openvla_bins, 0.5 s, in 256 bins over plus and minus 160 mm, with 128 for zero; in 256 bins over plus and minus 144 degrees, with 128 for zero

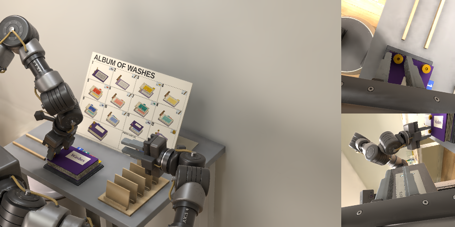R -125 93 1558, -86 -26 43, 2 84 55, 20. L -383 130 1799, -36 64 67, 49 -48 73, 27. Camera 1136, -2 -84 -54

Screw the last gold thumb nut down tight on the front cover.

128 128 128 128 128 128 46 127 129 130 123 133 121 62
